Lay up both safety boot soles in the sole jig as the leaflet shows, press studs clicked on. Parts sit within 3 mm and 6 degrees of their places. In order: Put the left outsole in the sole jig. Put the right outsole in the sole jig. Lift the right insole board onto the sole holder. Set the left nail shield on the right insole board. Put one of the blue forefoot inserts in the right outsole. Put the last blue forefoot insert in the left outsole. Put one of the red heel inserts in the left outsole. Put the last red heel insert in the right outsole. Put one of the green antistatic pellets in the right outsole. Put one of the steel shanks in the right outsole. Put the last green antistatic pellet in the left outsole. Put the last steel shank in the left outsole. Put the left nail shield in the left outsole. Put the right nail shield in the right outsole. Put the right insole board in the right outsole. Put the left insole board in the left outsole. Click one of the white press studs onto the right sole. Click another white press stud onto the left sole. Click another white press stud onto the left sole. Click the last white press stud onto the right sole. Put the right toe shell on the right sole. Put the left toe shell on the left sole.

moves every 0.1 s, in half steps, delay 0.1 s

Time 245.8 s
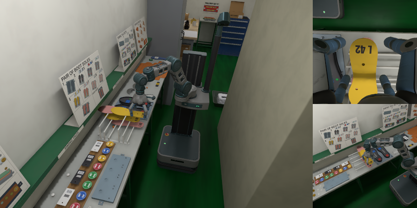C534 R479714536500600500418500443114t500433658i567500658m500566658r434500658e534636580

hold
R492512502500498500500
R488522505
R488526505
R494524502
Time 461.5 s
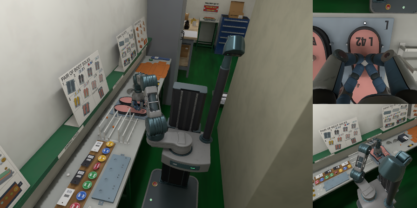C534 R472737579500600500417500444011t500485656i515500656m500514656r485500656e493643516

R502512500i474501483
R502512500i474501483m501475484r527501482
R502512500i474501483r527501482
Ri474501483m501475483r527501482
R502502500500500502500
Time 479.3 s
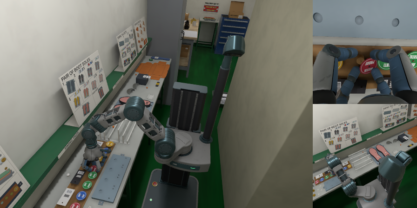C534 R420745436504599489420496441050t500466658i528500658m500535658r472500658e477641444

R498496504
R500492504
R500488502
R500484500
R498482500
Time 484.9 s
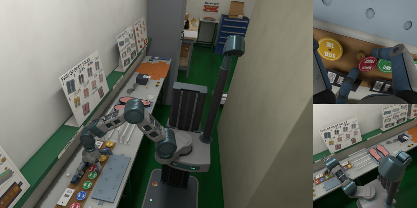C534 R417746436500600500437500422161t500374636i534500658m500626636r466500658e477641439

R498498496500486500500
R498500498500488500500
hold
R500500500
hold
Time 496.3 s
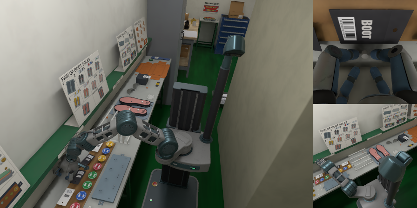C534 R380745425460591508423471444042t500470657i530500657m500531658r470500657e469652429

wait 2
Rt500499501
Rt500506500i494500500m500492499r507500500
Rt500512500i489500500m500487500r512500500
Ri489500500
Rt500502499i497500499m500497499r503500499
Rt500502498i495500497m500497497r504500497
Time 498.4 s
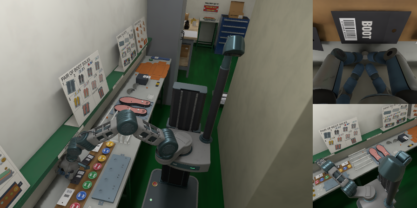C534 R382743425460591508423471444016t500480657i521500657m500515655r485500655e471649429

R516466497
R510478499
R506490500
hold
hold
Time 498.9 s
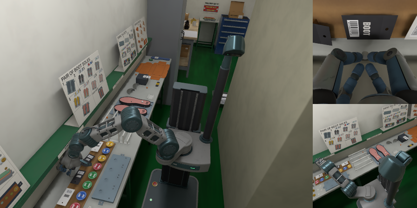C534 R385737424460591508423471444016t500480657i521500657m500515655r485500655e475646429

hold
R510496499
R526492499
R550486499
R568484503
R580484504
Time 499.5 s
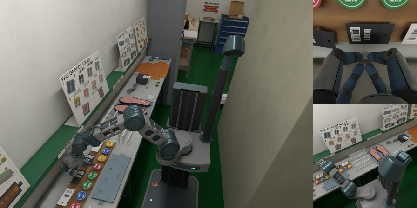C534 R392735424460591508423471444016t500480657i521500657m500515655r485500655e483641429

R584490506
R587496508
R587500508
R587500508
R586500506
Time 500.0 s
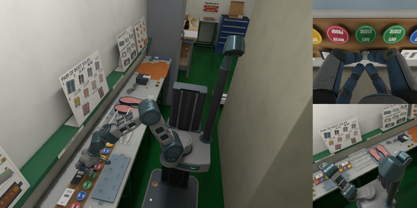C534 R414733425459591508423470444016t500480657i521500657m500515655r485500655e501632429

R584502506
R578502506
R564506507
R552512505
R536524502
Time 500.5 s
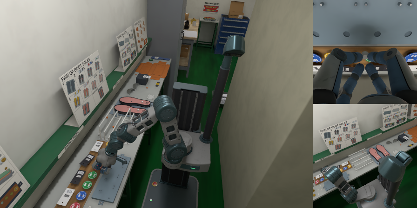C534 R434734427459591508423470444016t500480657i521500657m500515655r485500655e515628429

R522534501
R510534501
R504524502
R502512500
hold
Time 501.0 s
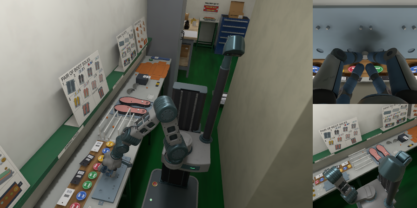C534 R438741427460591508423471444016t500480657i521500657m500515655r485500655e513629429

hold
hold
R498502500
R498506500
R500510500
R502508500
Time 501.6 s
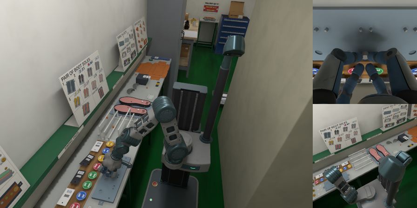C534 R438742427460591508423471444016t500480657i521500657m500515655r485500655e512629428

R500498500
R500498500
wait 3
Ri494500497
Rt500502499i495500498
Rt500501500i498500499
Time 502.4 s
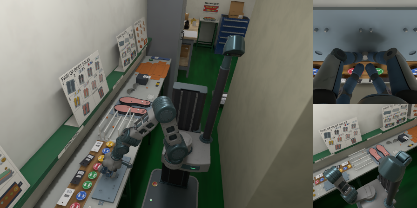C534 R438742427460591508423471444016t500480657i521500657m500515655r485500655e512629428

Rt500499500i501500500m500501500r499500500
Rt500497500i504500500m500504500r496500500
Rt500495500i505500500m500506500r494500500
Rt500491500i509500500m500511501r489500501
Ri507500500m500510502r490500502
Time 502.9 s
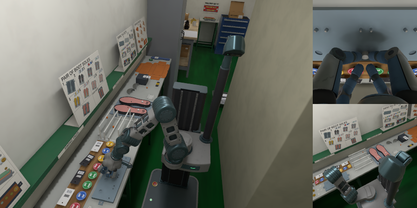C534 R438742427460591508423471444024t500476657i525500657m500519655r481500655e512629428

Ri505500500m500508502r492500502
Rm500505501
Ri502500501
R500500500t500498500
R500498500r499500500
R500496500t500498501
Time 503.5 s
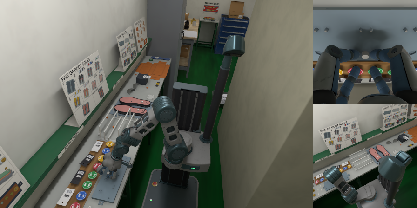C534 R438742427460591508423471444040t500470657i530500657m500529657r472500657e512629429

R500496500497500490500t500499500i501500500m500499500r501500500
R502500500495500480500t500503499i494500498m500494498r506500498
R500502500495500472500t500502500i499500500m500501500r499500500
R502504498494498466500
R502502498492498464500m500503501
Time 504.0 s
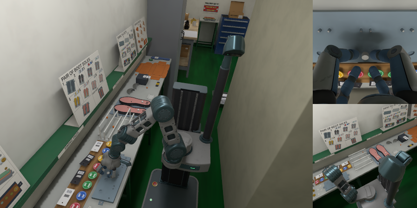C534 R439742427474596505419481444038t500471657i528500657m500527657r473500656e507630431

R502502500492500466500
R502502500494500470500
R502502500495500478500
R500502500497500488500
hold
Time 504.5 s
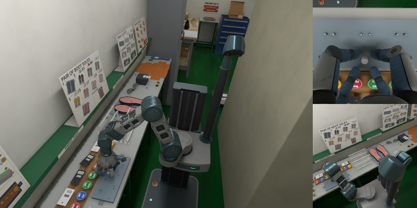C534 R440742427499600500417499445040t500471658i530500658m500529657r471500657e497632433

hold
hold
hold
R500502500t500505500i495500500m500495500r504500500
R500506500
R500512500t500505500i495500500
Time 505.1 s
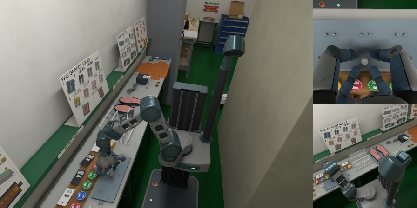C534 R440743427500600500417500444035t500473658i528500658m500527657r472500657e496633433

R500512502t500501500i499500500m500499500r500500501
R500510500t500504499i494500498m500495498r505500499
R500500500i494500498m500494498r506500498
Rt500504499i494500498
Rm500496499r504500499
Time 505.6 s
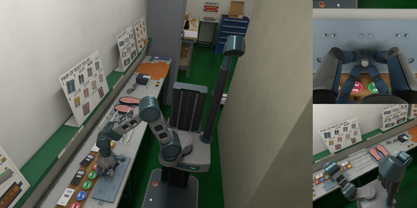C534 R440744427500600500417500444023t500479657i520500656m500521656r478500656e495633433

Ri497500499
hold
Rm500498500r501500500
Rt500502501i500500502m500500502r503500502
Rr506500502
Rt500503501i500500502m500499502r502500502
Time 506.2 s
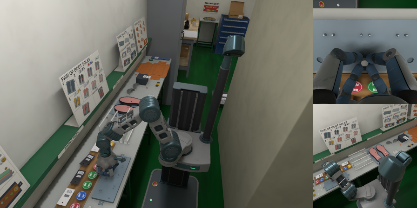C534 R440744427500600500417500444018t500482657i518500656m500518657r483500657e496633433

Rt500504500i497500501m500497501r504500500
Rt500504500i496500500m500496500r502500500
Rt500501499i498500498m500498498r504500498
Rt500504498i493500496m500494496r508500496
Rt500505497i492500495m500492495r510500495
hold
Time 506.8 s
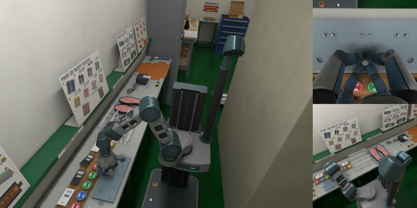C534 R440744427500600500417500444013t500485657i517500657m500516656r486500657e496633433

Rm500493497r508500496
Rm500494497
Ri493500497
hold
hold
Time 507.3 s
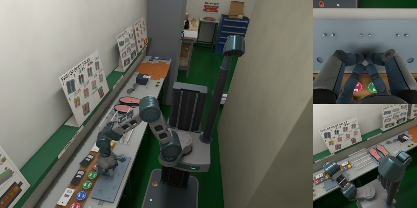C534 R440744427500600500417500444012t500485657i516500657m500516656r486500657e496633433

R500490502
R500476504t500503498i494500497m500495498r507500497
R505470514t500502499i495500498m500496499r506500498
R512470529r506500497
R521472555m500496498
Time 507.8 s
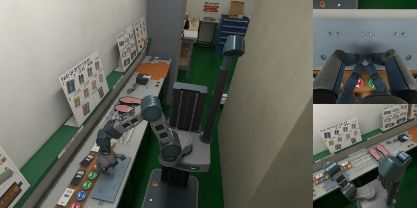C534 R441739428499600500417500444013t500485657i517500657m500516657r486500657e499631435

R530472579
R539470596500500498500
R541468604t500503498i494500497m500495498
R541468606t500504498i493500497m500494497r507500496
R542468608i492500496r508500496
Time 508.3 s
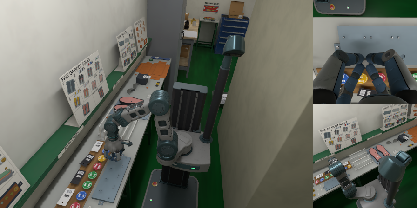C534 R449731451500600499417499444013t500485657i517500657m500516657r486500657e510627442

R542470610
R538474610
R534480612
R532486613
R530492615
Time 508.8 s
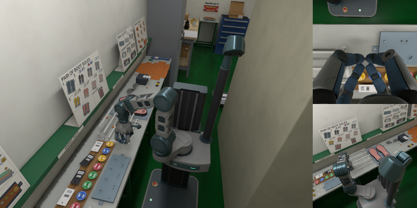C534 R459725479500600499417499444012t500485656i516500657m500516656r486500657e514626447

R526496617
R524498617
R522500619
R524500617
R524500617
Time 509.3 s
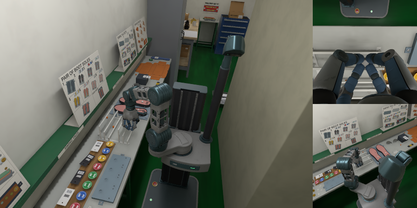C534 R466724510500600499417500444012t500485656i516500657m500516656r486500657e505626461

R522500617
R522500617
R524500617
R524500617
R518500615
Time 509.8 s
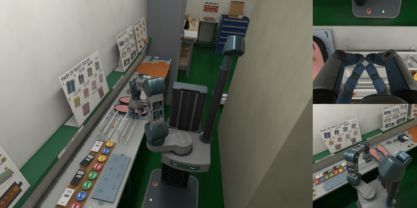C534 R473724540500600499417500444012t500485656i516500657m500516656r486500657e499629484

R510502614
R490502611
R467504606
R443506595
R424508584
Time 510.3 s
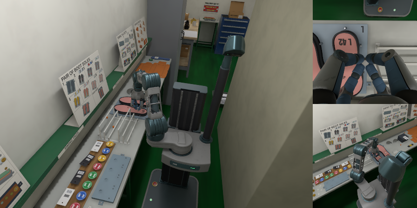C534 R470725569501600499417500444012t500485656i516500657m500516656r486500657e494636509

R416508574
R415508568
R429508556
R448510541
R469514522
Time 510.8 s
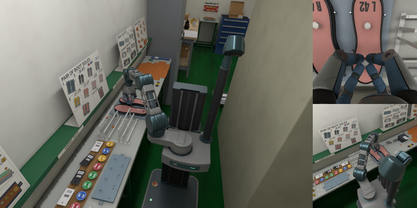C534 R451727587501600499417500444012t500485656i516500657m500516656r486500657e484648526

R484518509
R494516502t500502499i495500497m501497498r506500497
Rm501497498
Rm501497498
Ri494500498m501497499
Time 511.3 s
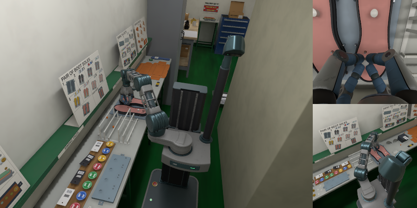C534 R448730589500600500417500444013t500485656i517500656m500516656r486500657e483650528

hold
R500504498
R504516498m501496498
R508528500500502500500m501496498
R508530500m501496498
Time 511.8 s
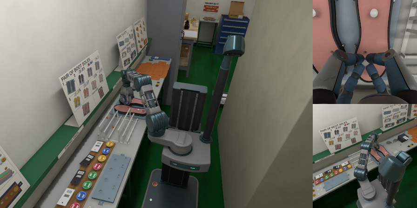C534 R449732589500600500417500445013t500485656i517500657m500516656r486500657e483650528

R506524500m501497499
R504514498m501497499
Rm501497499
Rm501496498
Rm501496498r505500497
